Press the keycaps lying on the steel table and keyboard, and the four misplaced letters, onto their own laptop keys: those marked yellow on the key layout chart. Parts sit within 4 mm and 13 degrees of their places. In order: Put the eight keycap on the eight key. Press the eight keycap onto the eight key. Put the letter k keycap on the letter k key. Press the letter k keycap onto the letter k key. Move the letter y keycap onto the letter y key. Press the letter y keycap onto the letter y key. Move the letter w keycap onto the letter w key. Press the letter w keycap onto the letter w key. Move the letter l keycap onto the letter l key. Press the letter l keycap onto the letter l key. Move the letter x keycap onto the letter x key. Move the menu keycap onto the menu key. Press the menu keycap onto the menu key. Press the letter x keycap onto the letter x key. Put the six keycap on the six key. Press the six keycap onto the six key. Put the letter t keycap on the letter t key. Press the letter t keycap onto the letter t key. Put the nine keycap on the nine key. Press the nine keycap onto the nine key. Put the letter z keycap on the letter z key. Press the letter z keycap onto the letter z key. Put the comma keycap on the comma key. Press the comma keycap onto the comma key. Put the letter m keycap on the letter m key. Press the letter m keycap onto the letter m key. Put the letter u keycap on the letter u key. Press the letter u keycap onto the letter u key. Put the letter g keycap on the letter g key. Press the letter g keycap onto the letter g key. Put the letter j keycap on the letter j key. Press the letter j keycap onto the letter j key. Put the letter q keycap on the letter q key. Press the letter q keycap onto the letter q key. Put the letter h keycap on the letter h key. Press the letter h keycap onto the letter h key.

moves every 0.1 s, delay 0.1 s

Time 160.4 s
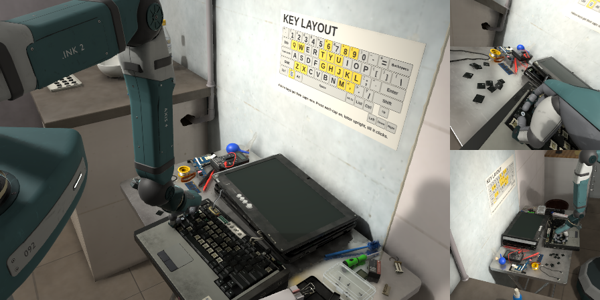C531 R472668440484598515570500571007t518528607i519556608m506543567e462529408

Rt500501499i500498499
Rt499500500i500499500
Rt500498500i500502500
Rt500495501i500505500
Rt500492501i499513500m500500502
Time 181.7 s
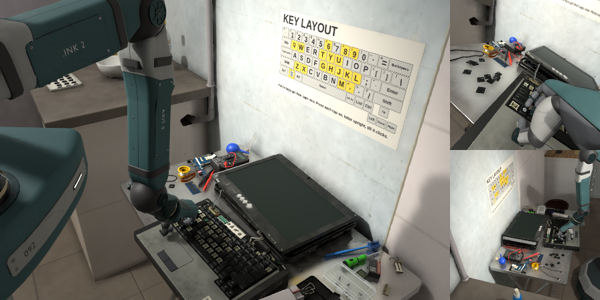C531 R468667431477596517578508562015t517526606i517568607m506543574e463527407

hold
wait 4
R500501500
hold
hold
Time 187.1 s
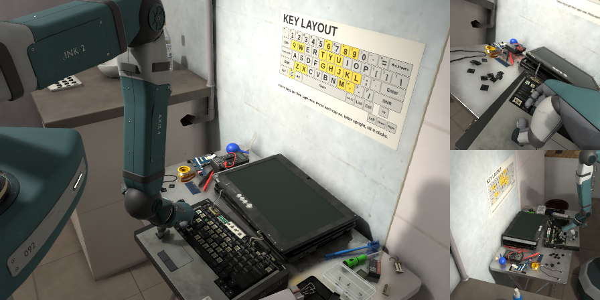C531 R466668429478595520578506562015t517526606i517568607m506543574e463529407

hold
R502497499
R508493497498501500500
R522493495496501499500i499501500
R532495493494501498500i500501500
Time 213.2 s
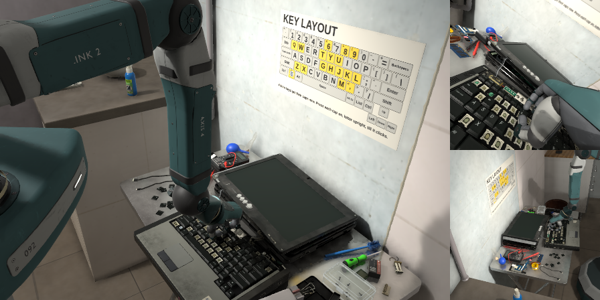C531 R499667426493599512580498560006t517531607i518560608m507544568e479527396

R500501500
hold
hold
hold
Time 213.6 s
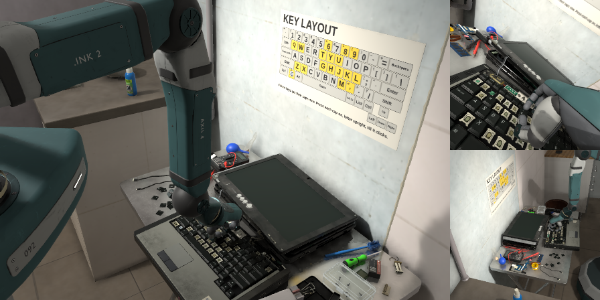C531 R499667426493599512580498560006t517531607i518560608m507544568e479528396

R500499500
hold
hold
hold
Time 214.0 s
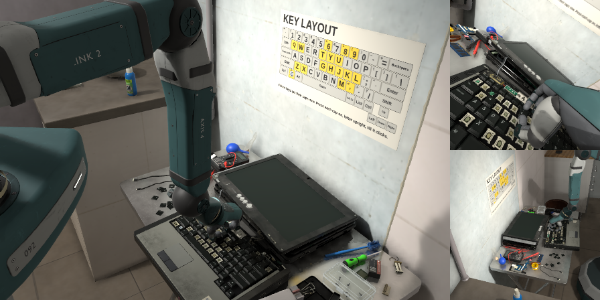C531 R499667426492599512580498560006t517531607i518560608m507544568e479528396

Rt500501499i500498499
Rt501500500i500499500
Rt500498500i500502500
Rt499495501i499505500
Rt499493501i499508500m500500502
Rt500497500m500500504
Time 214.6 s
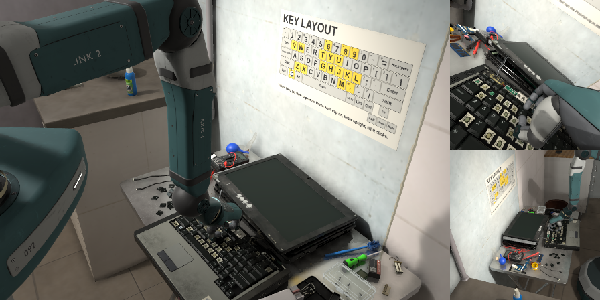C531 R499667426493599512580498560007t517530607i518560608m507544568e479528396

Rt501499499m500499504
Rm500500504
hold
hold
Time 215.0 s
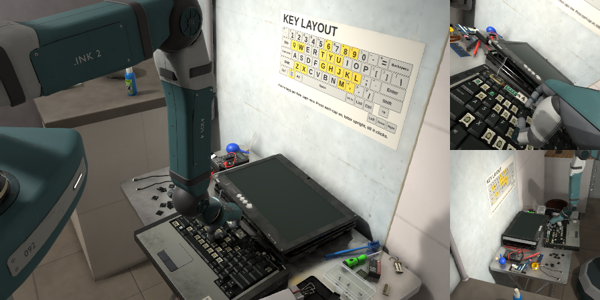C531 R499667426493599512580498560015t517526607i517568608m507544573e479528396

R500499500
R500496500
R497494498498500502500
R492496493496501505500
R492499492496502505500
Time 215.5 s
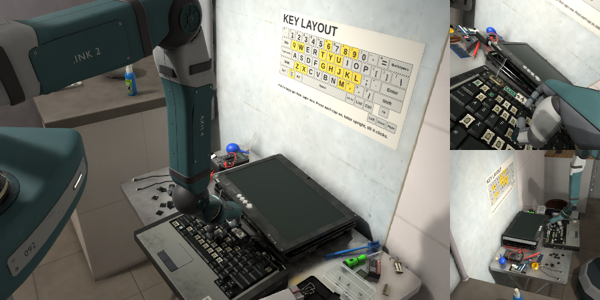C531 R498666426491599511580500560015t517526607i517568608m507544574e478526396

hold
hold
R500499500500500500500
hold
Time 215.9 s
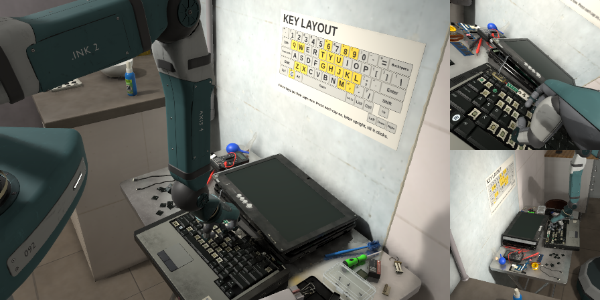C531 R496665424487599508581506559015t517526607i517568608m507544574e478524395

hold
hold
R497504499
R495506499
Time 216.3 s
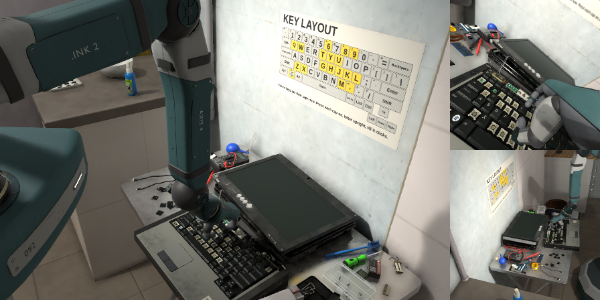C531 R496665424487599508581506559015t517526607i517568608m507544574e478524395

R497505499500499500500
R500503500
R500502500500500500500
hold
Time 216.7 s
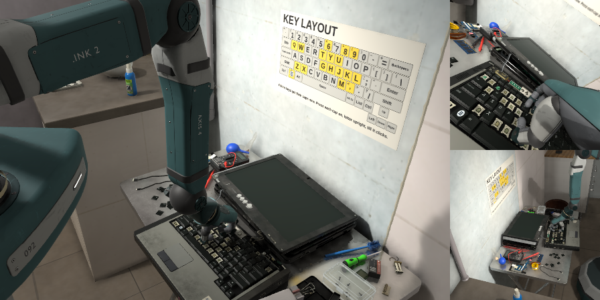C531 R495667423487599508580506560015t517526607i517568608m507544574e478526396

R500501499
R500502499
hold
hold
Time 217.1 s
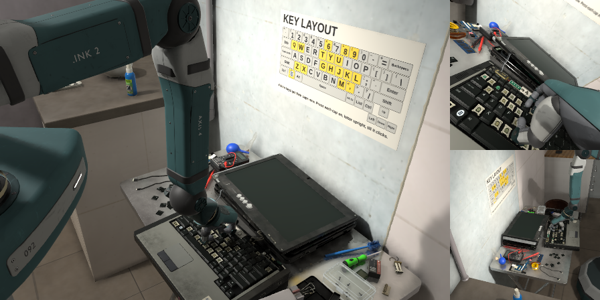C531 R495668423487599508580505559015t517526607i517567607m507544574e478527396

hold
R499499500
R500497500
R502495501
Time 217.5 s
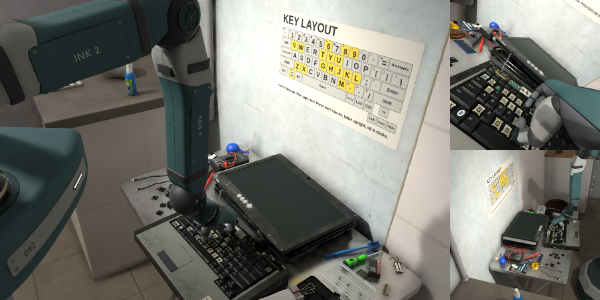C531 R495667423487599508580506559015t517526607i517568608m507544574e478526396

R504494501
R503495501500501500500
hold
R500500500500500500500
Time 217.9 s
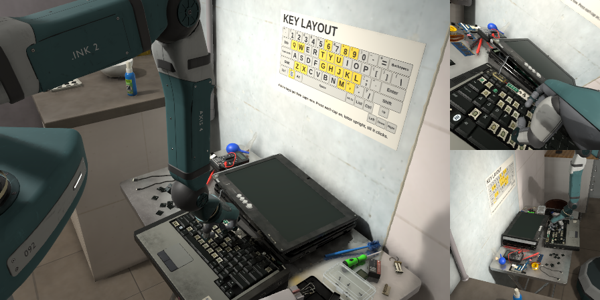C531 R496665424487599508581506559015t517526607i517568608m507544574e478524396

hold
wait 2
R486494514502498500500
R471489528504495501500
R465492534505494501500
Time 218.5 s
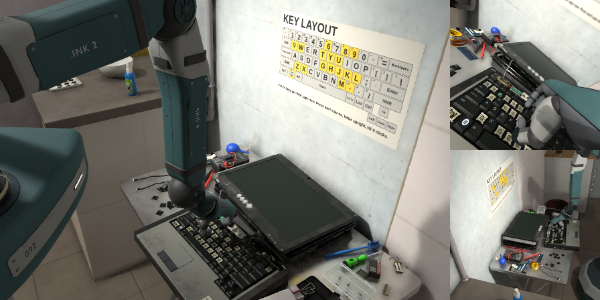C531 R492664428486599510579505561015t517526607i517568608m507544574e476524397

R464497535506495501500
R463500535506495502500
R462500536506495502500
R461500536506495503500
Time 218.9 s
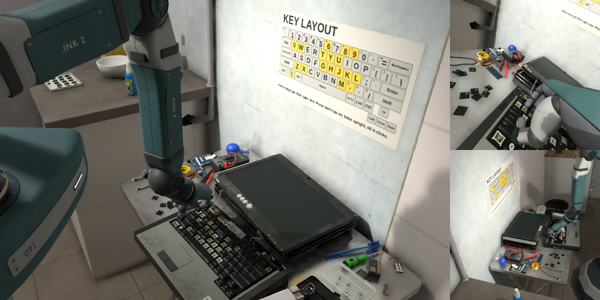C531 R476662443483597517574501568015t517526607i517568608m507544574e465524405

R461500535506495503500
R462500536506495503500
R463502535506496504500
R464509533505496504500
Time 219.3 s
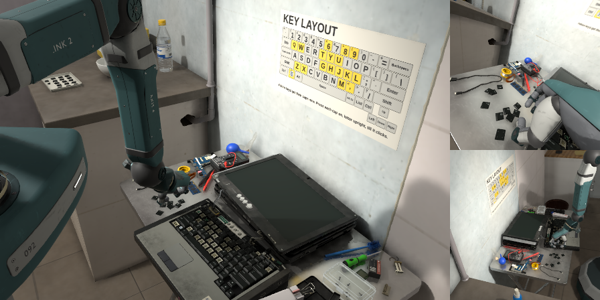C531 R460663459477594524568498573015t517526607i517568608m507544574e452527412

R467515530505497503500
R480511518503498502500
R493503506
hold
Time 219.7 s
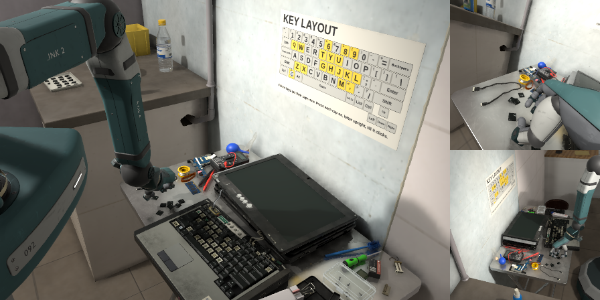C531 R449667470473592527565497576015t517526607i517568608m507544574e443534416

hold
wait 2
R500500499
hold
hold
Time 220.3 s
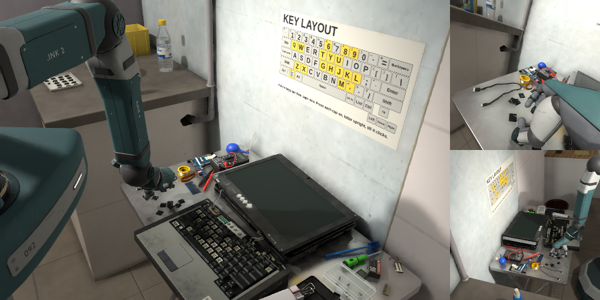C531 R449667470473592528565497576015t517526607i517568608m507544574e443534416

R496507504500499500500
R493514507
R493516507500499500500
R495514505501499500500
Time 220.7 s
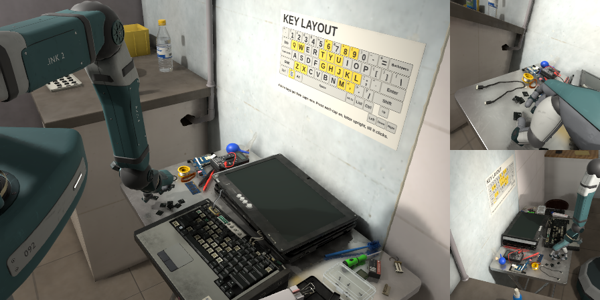C531 R447671472472592527564497576015t517526607i517568608m507544574e442537416

R497511502
R499508500
hold
hold
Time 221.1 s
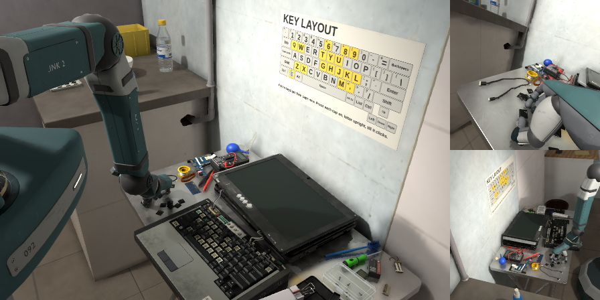C531 R446675473472592528564497577015t518526606i517568608m507544574e441543416

hold
Rt500505501i501495500
hold
Ri501495500
Rt499502500i500495500
Rt499501500i500495500
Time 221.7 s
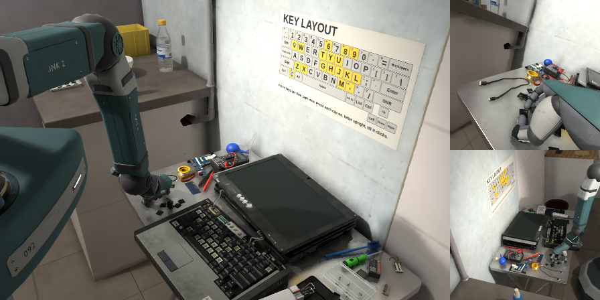C531 R446675473472592528564497577009t519530606i518563608m507544574e441543416

Rt499497500i501495500
Rt499499500i500499499
Rt499501499i500498498m500500497
Ri500499498
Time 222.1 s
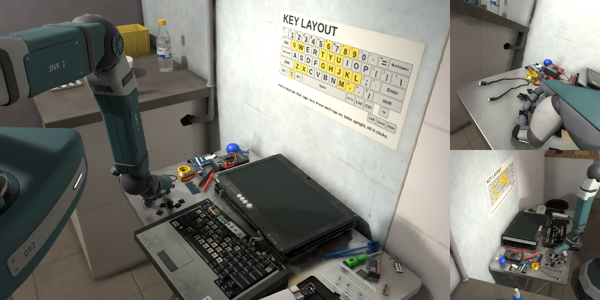C531 R446675473472592528564496577008t518529606i518560609m507544574e441543416

Rt500503500i501497499m500500497
Rm500500497
Rt499502500m500500497
Rm500500497
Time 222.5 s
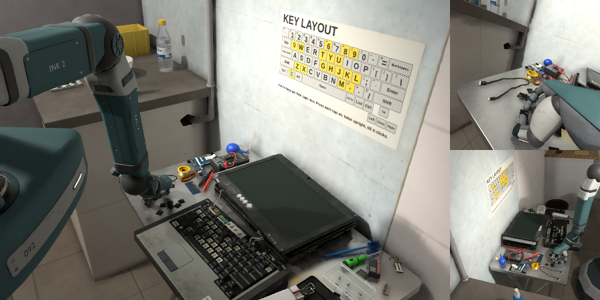C531 R446675473472592528564497577006t519531606i518560608m507544570e441543416

Ri500496498m500500497
R500502498499499499500
R499502496
R498502495
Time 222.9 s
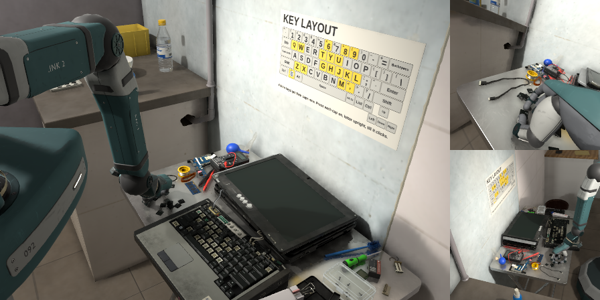C531 R446675473472592527563496577006t519531606i518561608m507544567e441543416

hold
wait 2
Rt499500500i500498499
Rt501500500i500499500
Rt500498500i500502500
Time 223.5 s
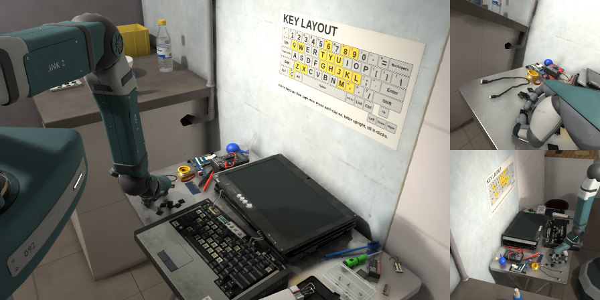C531 R446675472472592527563497578006t519532606i518561608m507544566e441542416

Rt500495501i500505500
Rt499493501i499508500m500500502
Rt498492502i499508500m500499505
Rt497493502i499506500m500500506
